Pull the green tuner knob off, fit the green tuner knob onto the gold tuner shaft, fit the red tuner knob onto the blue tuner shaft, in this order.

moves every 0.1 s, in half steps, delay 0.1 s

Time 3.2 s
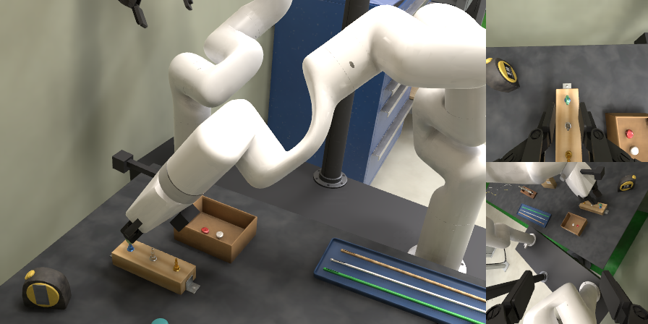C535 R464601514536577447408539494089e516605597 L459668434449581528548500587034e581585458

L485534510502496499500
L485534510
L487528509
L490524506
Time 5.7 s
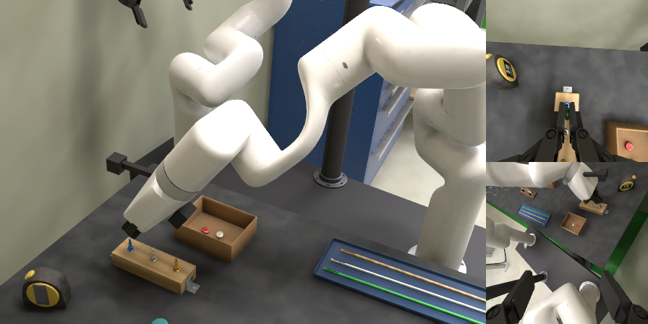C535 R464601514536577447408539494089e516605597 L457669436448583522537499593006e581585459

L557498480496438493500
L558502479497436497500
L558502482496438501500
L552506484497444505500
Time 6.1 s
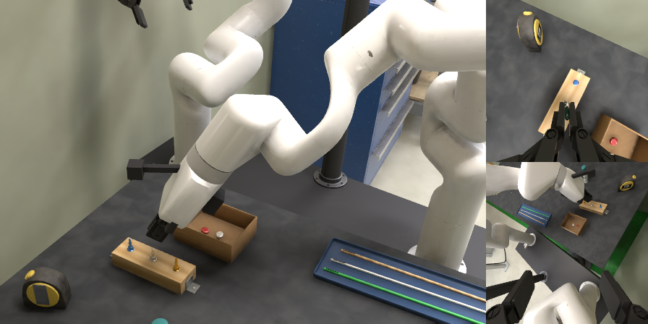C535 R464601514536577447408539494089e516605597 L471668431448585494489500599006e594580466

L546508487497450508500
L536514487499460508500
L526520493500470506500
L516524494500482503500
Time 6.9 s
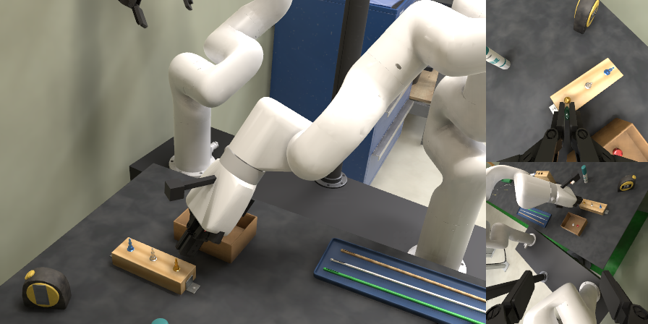C535 R464601514536577447408539494089e516605597 L481673428449582473453500588006e598579466

hold
L500498500
hold
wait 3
L489500493
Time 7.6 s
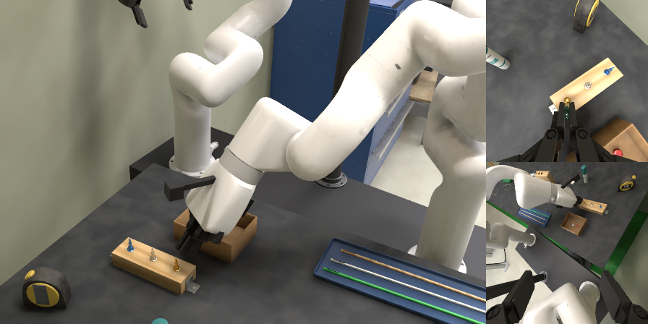C535 R464601514536577447408539494089e516605597 L481673428449582473453500588006e598579466

L480502489
L480502489
L486502493
L492502494500502503500
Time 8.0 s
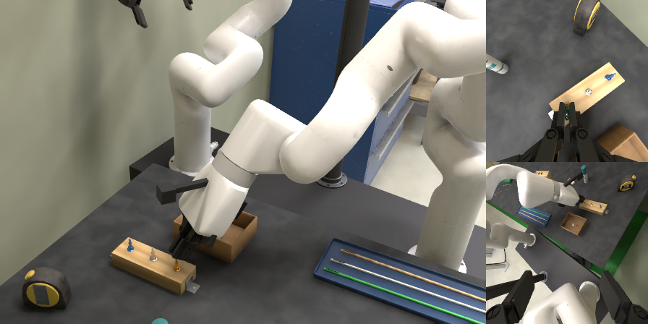C535 R464601514536577447408539494089e516605597 L478673427449582473453500588006e595579465

L497508497
hold
hold
hold
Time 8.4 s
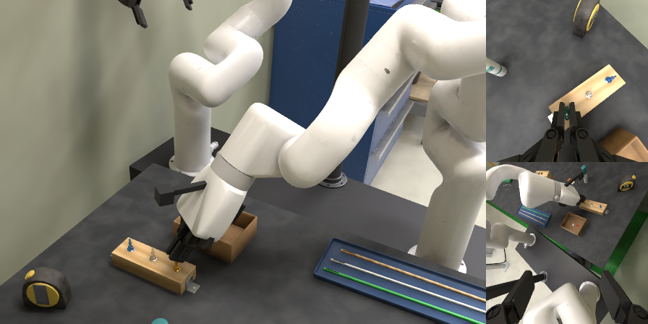C535 R464601514536577447408539494089e516605597 L477674426448581474454500589006e594580465

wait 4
L500504500
L501506502
L501510502
L503510500
L503514500
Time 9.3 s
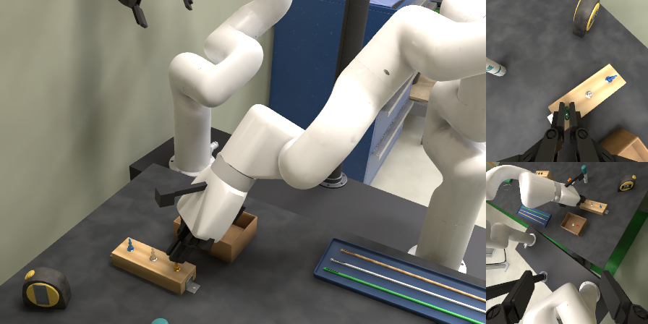C535 R464601514536577447408539494089e516605597 L477675426448581473454500589006e593580465

L504516502
L504520502
L506522500
hold
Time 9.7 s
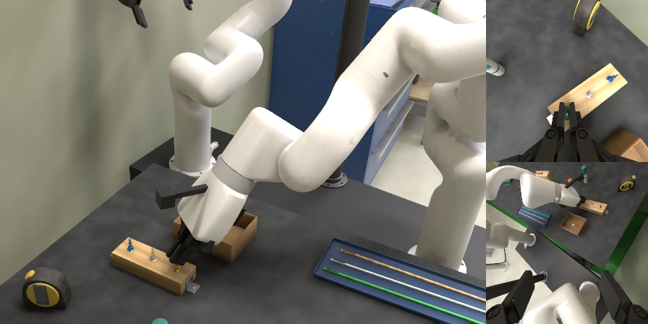C535 R464601514536577447408539494089e516605597 L477676426447580473454499589006e592580464

L506520500
hold
hold
L503506500
L500500500
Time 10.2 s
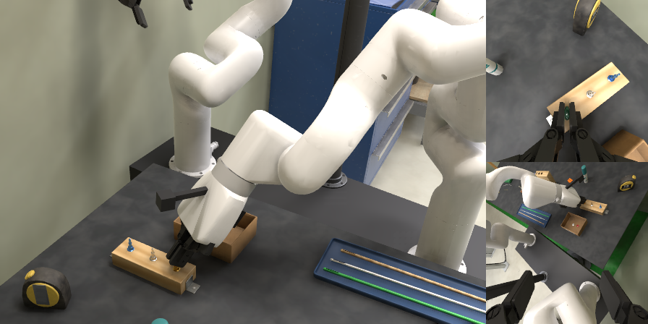C535 R464601514536577447408539494089e516605597 L477677426447581473454499589006e592580464

hold
hold
hold
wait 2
L500498500500500500517
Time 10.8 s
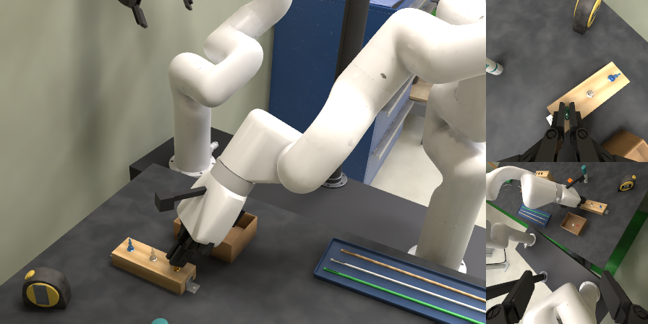C535 R464601514536577447408539494089e516605597 L477677426448581473454500589006e592580464

hold
hold
hold
L500500500
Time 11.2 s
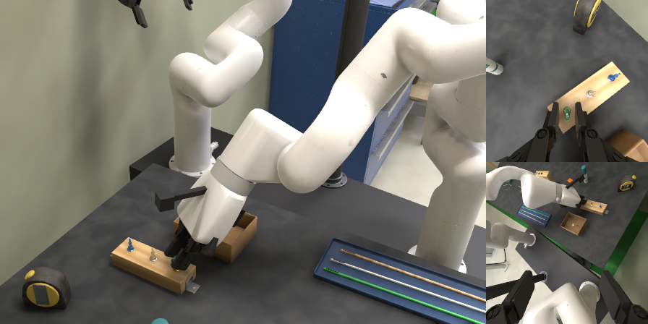C535 R464601514536577447408539494089e516605597 L477677426448581473454500589023e592580464

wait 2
L507482505
L515460508499502498500
L523438517492512497500
L526438525482526489500
L522448531472546482500
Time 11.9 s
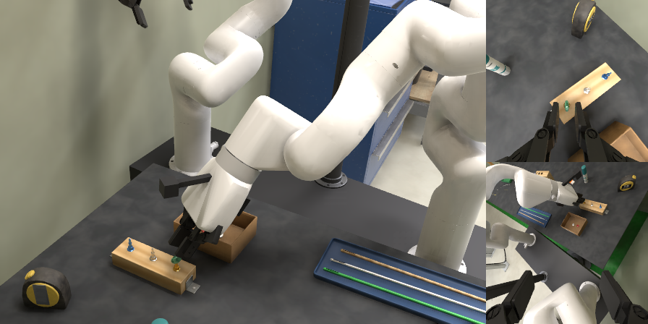C535 R464601514536577447408539494089e516605597 L480670428448581473457502590023e599579466

L512462532464560476500
L509484529459566474500
L505484527458568476500
L505488527459568474500
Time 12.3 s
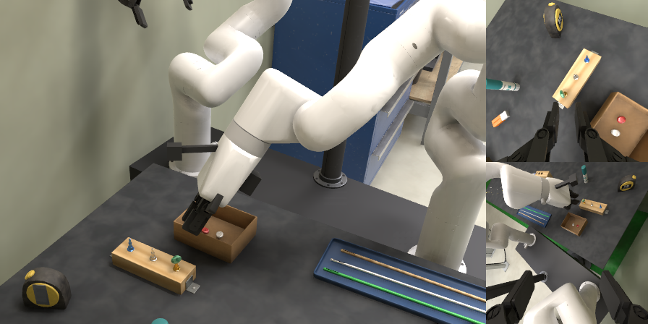C535 R464601514536577447408539494089e516605597 L483662434450582473495528596023e607578468

L503492529459568474500
L502494527461568476500
L504494526461568476500
L504494526462568474500
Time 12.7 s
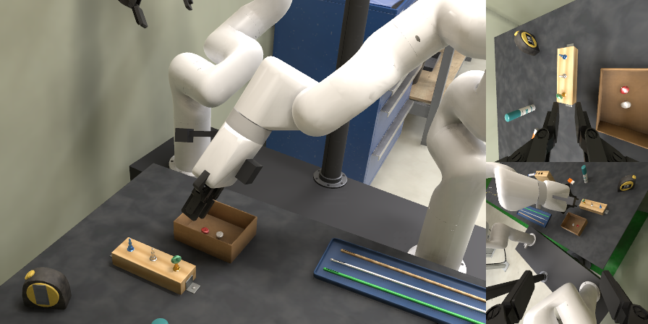C535 R464601514536577447408539494089e516605597 L484660440451583474550551570023e610578468

L502496527462568474500
L501498526464568476500e505500490
L502498524464568476500
L502498524464568476500
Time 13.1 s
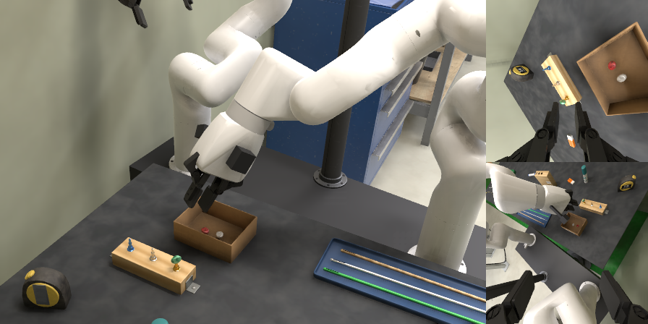C535 R464601514536577447408539494089e516605597 L484659445453584474582553523023e612578467

L502500527462570474500
L502500527464570476500
L501502526464570476500
L502504527464570476500
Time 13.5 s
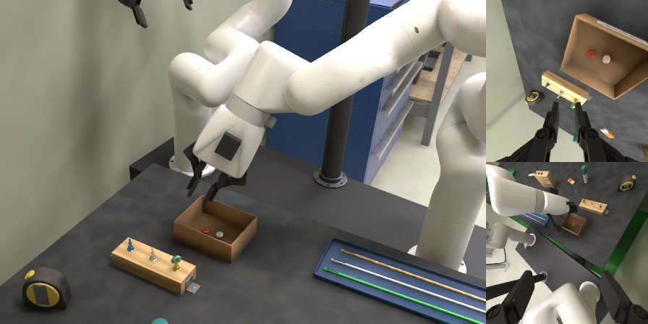C535 R464601514536577447408539494089e516605597 L485659450455585474588539474023e612578467

L502506527464570476500
L502510527465568477500
L501516523469560479500
L502530517479544484500
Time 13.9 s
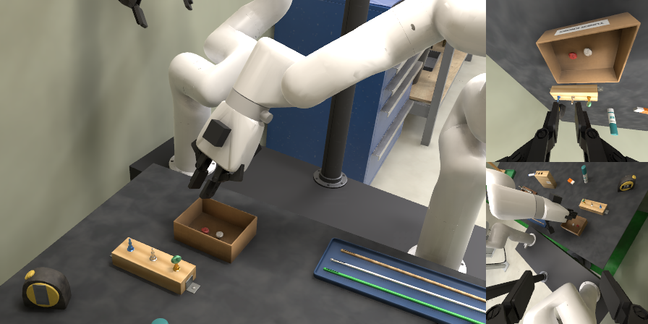C535 R464601514536577447408539494089e516605597 L485660455456586474568513428023e611578467

L501540507489524491500
L501536502
L501524502500502500500
hold
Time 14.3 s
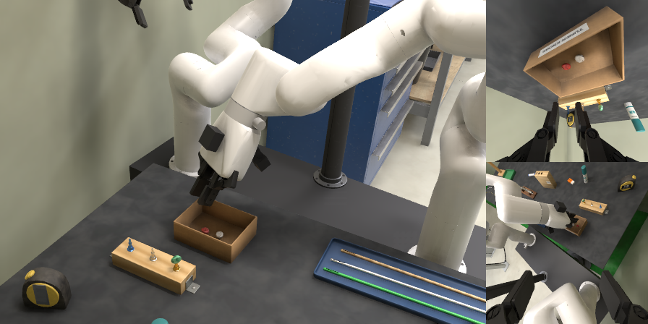C535 R464601514536577447408539494089e516605597 L486667458458587474552500414023e608578467

L500504500500500500500
hold
hold
L500500500
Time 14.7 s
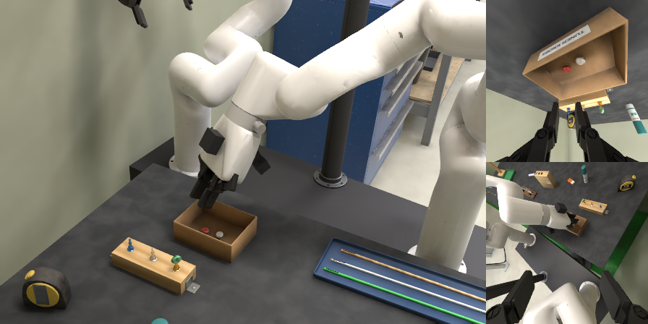C535 R464601514536577447408539494089e516605597 L485668458457587475551500414023e608578467

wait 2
L500520500500496500500
L500542500500492500500
L503564500500490500500
L502566499500492500500
L503562500500496500500
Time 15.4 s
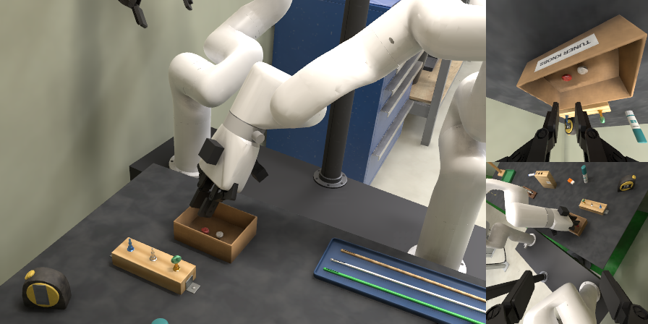C535 R464601514536577447408539494089e516605597 L485675458458587473555500417023e603578469

L500548500
L499528498
L500518500
L500508500
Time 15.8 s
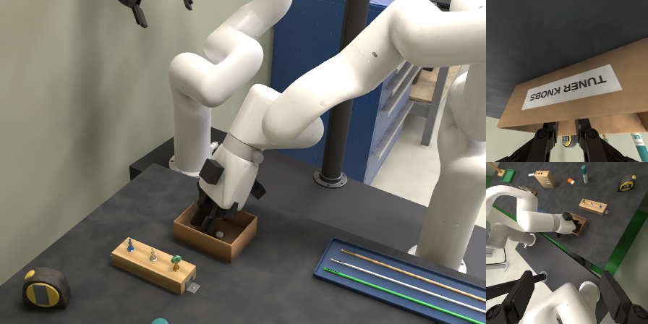C535 R464601514536577447408539494089e516605597 L486685458459587472557500418023e597579470

hold
hold
L500504500500500500477
hold
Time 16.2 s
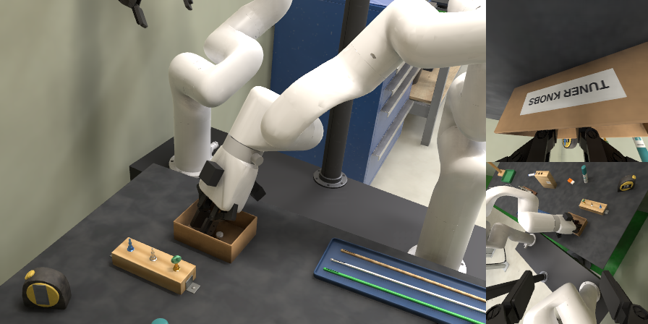C535 R464601514536577447408539494089e516605597 L486685458459587472557500418023e596579470

hold
hold
hold
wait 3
L501484502
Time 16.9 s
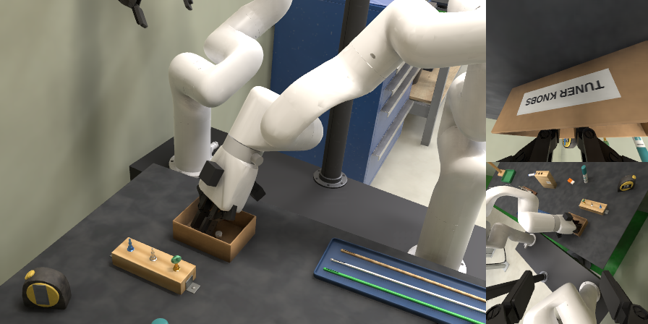C535 R464601514536577447408539494089e516605597 L486685458459586472557500418017e596579470

L501462502
L497426500501494502500
L495414497504486505500
L486420493509462513500
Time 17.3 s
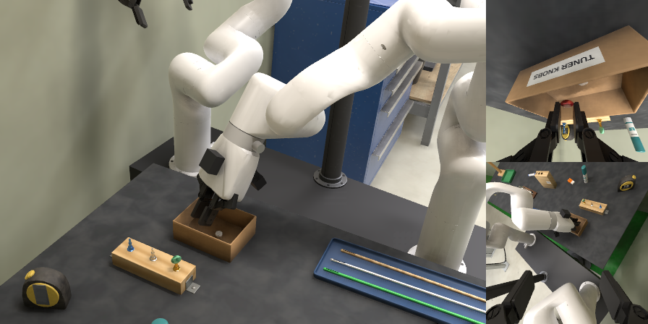C535 R464601514536577447408539494089e516605597 L485673457458586471560502420017e604578469

L481444490515440521500
L475466487521428527500
L475474487522428531500
L477486485520428533500
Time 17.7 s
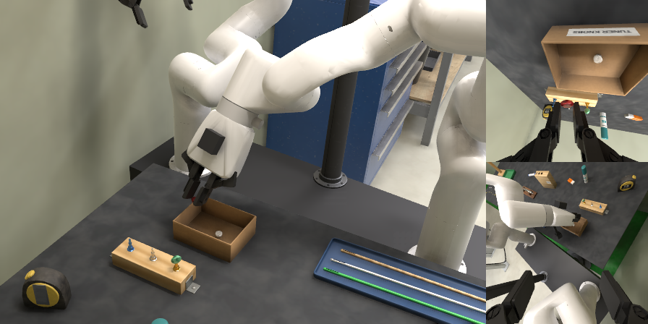C535 R464601514536577447408539494089e516605597 L481665455459583463587524457017e603578469

L475488487520428536500
L475492487520430538500
L476496484520430538500
L475496487520432541500
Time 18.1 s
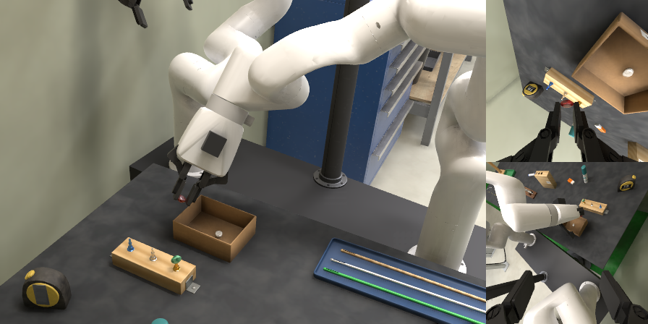C535 R464601514536577447408539494089e516605597 L476663452458579454587549506017e599579470

L475496487521432543500
L477498485521434546500
L475500487519436547500
L477500488520438548500
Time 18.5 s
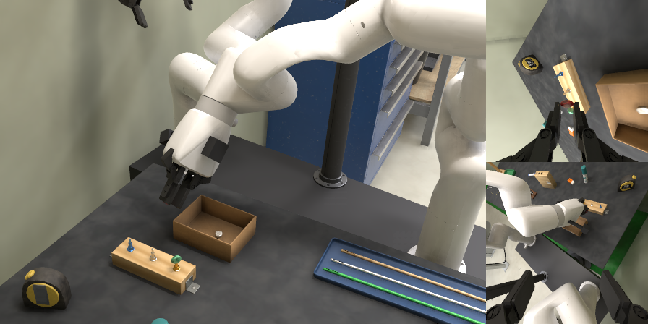C535 R464601514536577447408539494089e516605597 L472663449458574447560566545017e594579471

L477500488520438551500
L477500485520438551500e472508513
L475502487519440552500e472510516
L477500488520442554500e473510515
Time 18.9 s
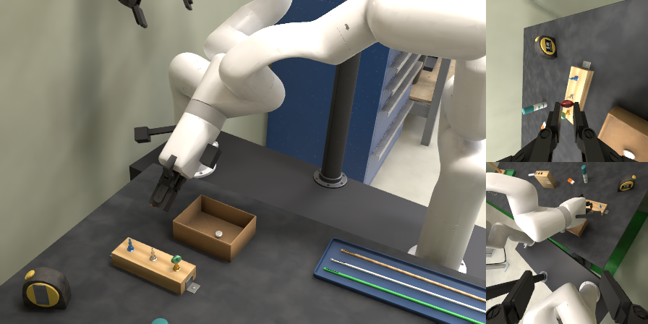C535 R464601514536577447408539494089e516605597 L466663447459566438502569572017e587582473

L475502487520444557500
L477504485520446560500
L477506488520448560500
L475506487520448560500
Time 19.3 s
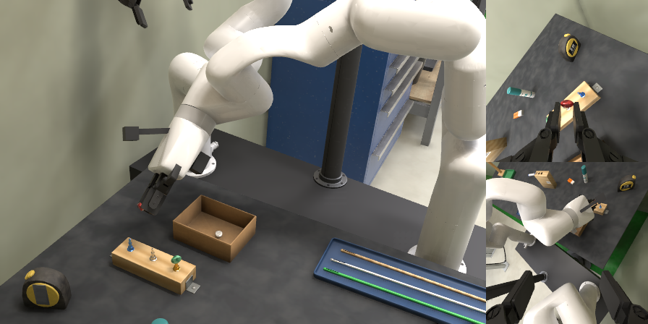C535 R464601514536577447408539494089e516605597 L462663444459560432455552573017e583583475

L475508487521450561500
L480512489518454561500
L480516489517458557500
L485530492511470541500
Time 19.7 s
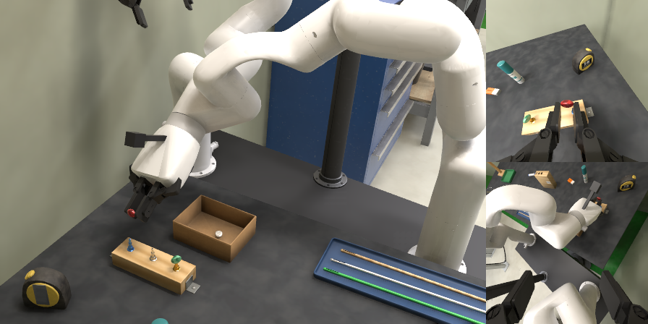C535 R464601514536577447408539494089e516605597 L457665442459553425418515555017e577586478

L493540495505484522500
L497536500502496509500
L498522501
hold
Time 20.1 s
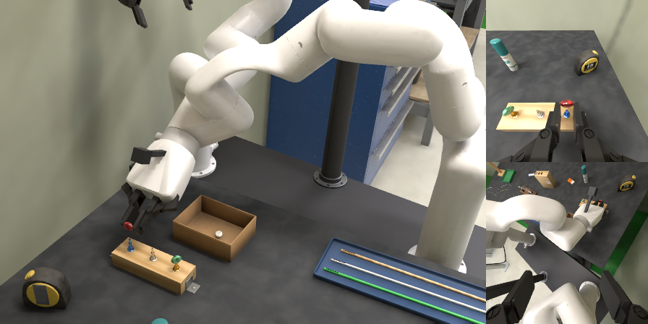C535 R464601514536577447408539494089e516605597 L456672441460550423412500547017e572590480

L502504499500500500500
hold
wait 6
L500510500
L500520500500498500500
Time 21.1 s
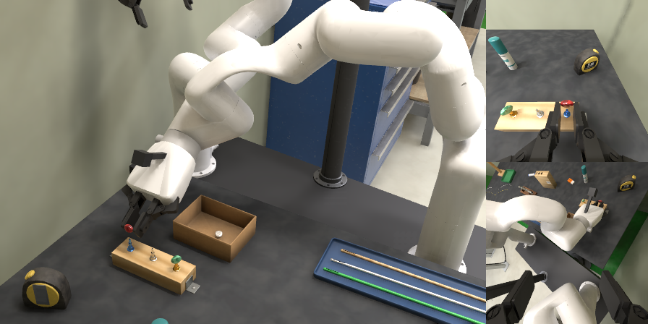C535 R464601514536577447408539494089e516605597 L456673441460550423412500547017e571590480

L500522500
L498512501
L498504501
hold
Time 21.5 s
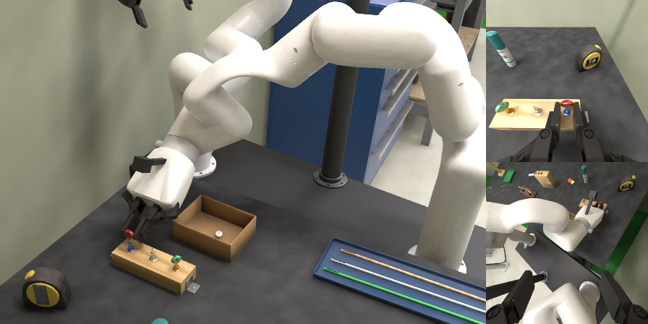C535 R464601514536577447408539494089e516605597 L456676441460550423411500546017e569591481

hold
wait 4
L502504499
L502508499
L502510499
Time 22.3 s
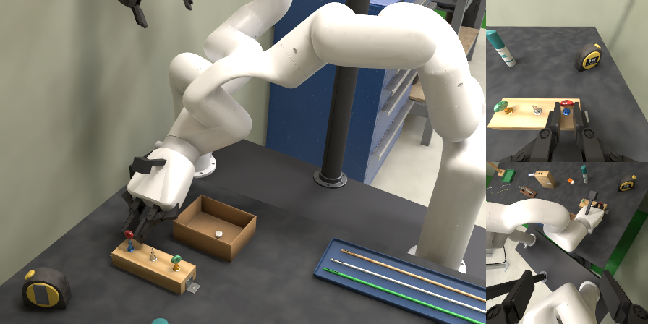C535 R464601514536577447408539494089e516605597 L456677441460550423411500546017e569591481

L501508502
L503510500
L503510500
hold
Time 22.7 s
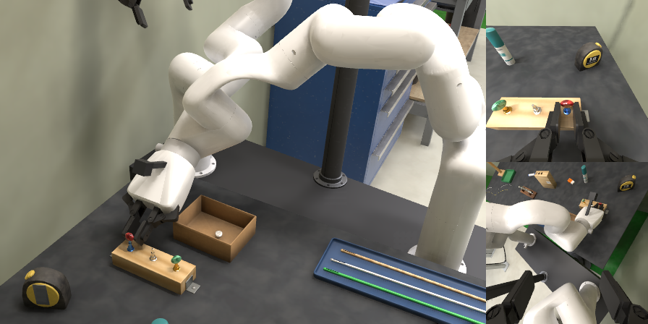C535 R464601514536577447408539494089e516605597 L456678441460549423411500546017e569592481

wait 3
L503508500
L503508500502500499500
L504508502510500494500
L504506502521500487500
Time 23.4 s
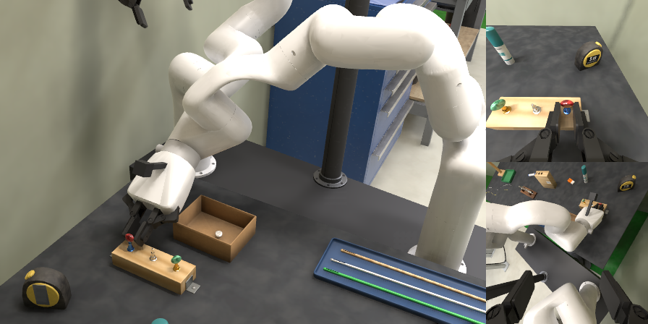C535 R464601514536577447408539494089e516605597 L456678441460550423411500546017e569592480

L504504502527500485500
L504506502527500485500
L504506502525500486500
L504506502525500486500
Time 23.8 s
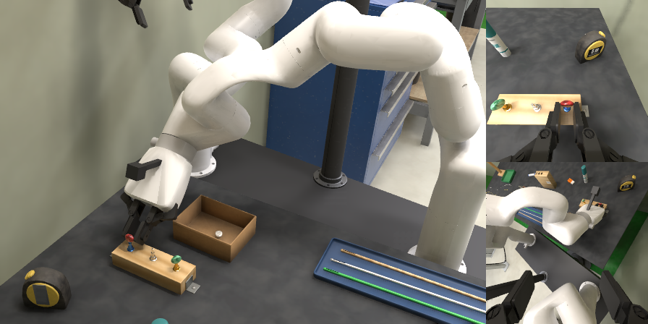C535 R464601514536577447408539494089e516605597 L456678441465566433411500546017e570590476

L504510502519498494500
L504516502
L504518502500500497500
L507520502499504490500
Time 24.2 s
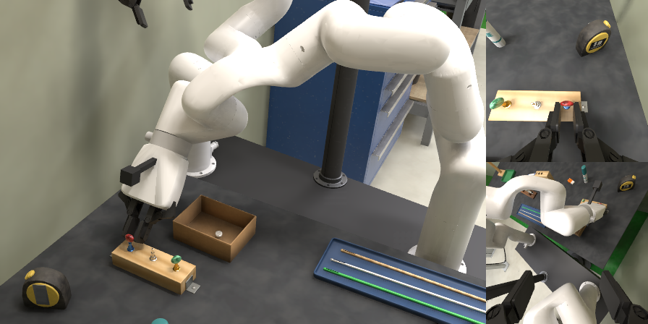C535 R464601514536577447408539494089e516605597 L456677441468573440411498545017e571589474

L507522502501502492500
L507522502503498497500
L507518502
hold
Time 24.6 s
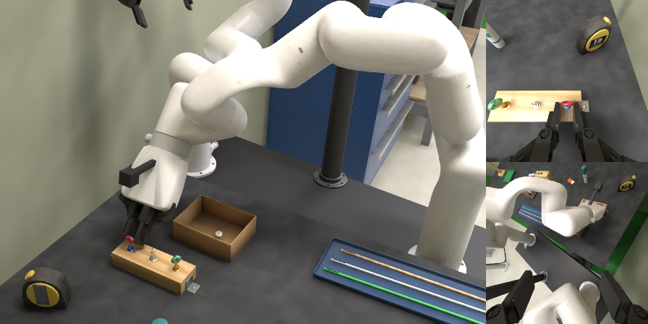C535 R464601514536577447408539494089e516605597 L456678441468573439411500546017e570590474

hold
L504508502
L501500502
L500498500
hold
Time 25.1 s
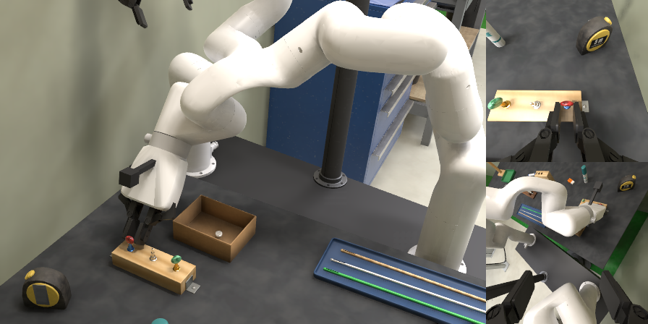C535 R464601514536577447408539494089e516605597 L456678441469574440411500546017e570590474

hold
hold
hold
L500498500500500500513
hold
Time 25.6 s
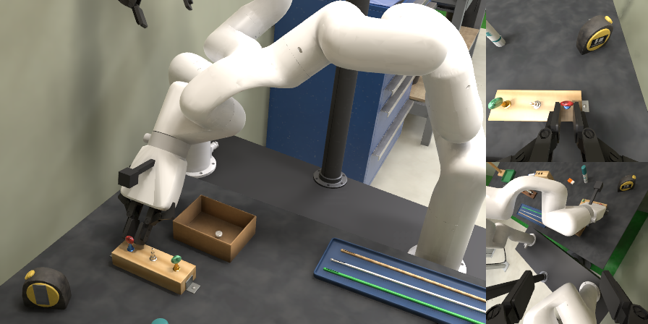C535 R464601514536577447408539494089e516605597 L456678441470574440411500546018e570590474

hold
hold
L502490506
L506474513
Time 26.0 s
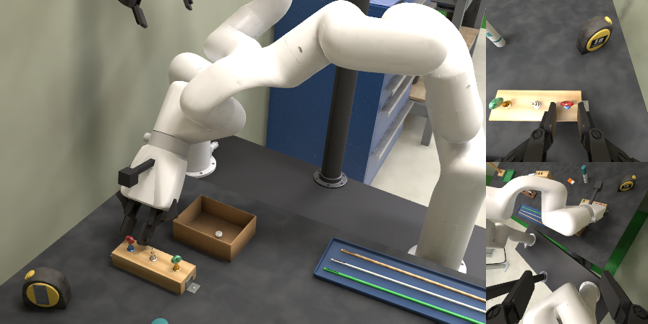C535 R464601514536577447408539494089e516605597 L456678441470574440411500546031e570590474

L516454531500500500540
L532442546500500500540
L544438560500500500540
L549440569500500500540
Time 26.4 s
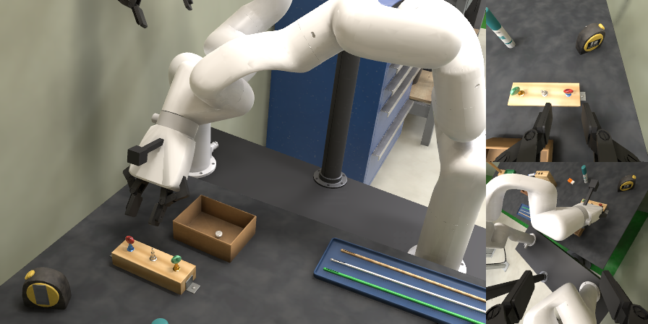C535 R464601514536577447408539494089e516605597 L460668448469574440411500546052e576587475

L548454565499500498527
L543466553
L531476536
L518486521
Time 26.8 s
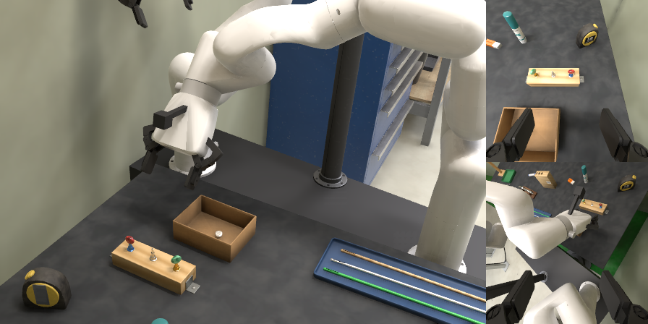C535 R464601514536577447408539494089e516605597 L469659460469574440411500546088e587582475

L508494512
hold
L500500500
hold
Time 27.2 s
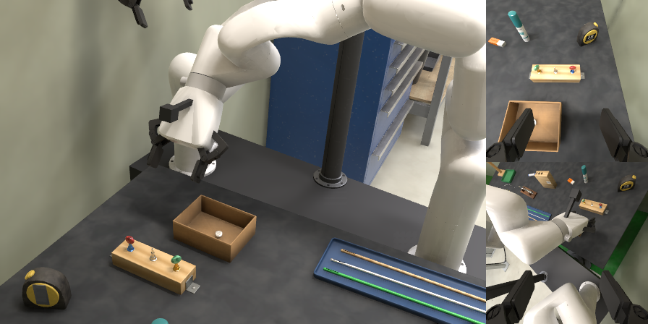C535 R464601514536577447408539494089e516605597 L471658462469574440411500546088e589581475

hold
hold
hold
hold
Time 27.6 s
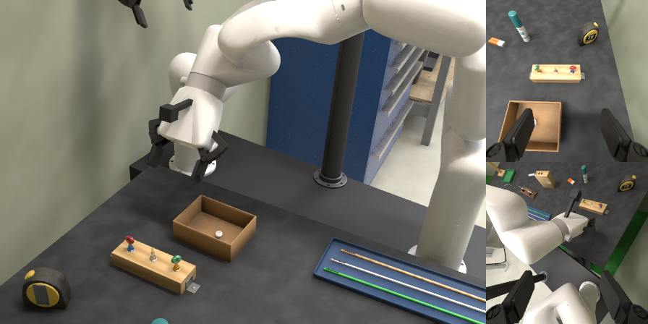C535 R464601514536577447408539494089e516605597 L471658462469574440411500546088e589581475

hold
hold
hold
hold
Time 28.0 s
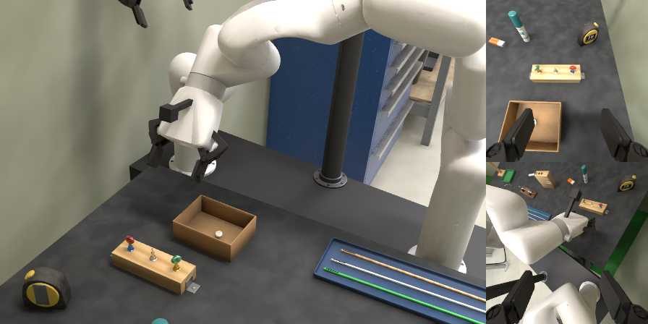C535 R464601514536577447408539494089e516605597 L471658462469574440411500546088e589581475

done
